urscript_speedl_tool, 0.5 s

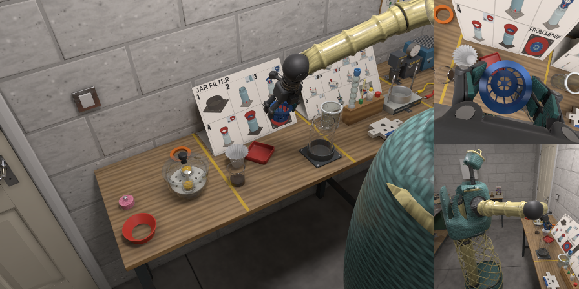R 151 798 1112, -17 92 36, 91 1 41, 84. Base. Camera 1043, -7 65 76, 99 10 0

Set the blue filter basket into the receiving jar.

speedl(in_tool([-0.083, 0.224, -0.037, -0.06, 0.00, 0.12]), a=5)
rq_move(87)
set_base([0.000, 0.000, 0.000])
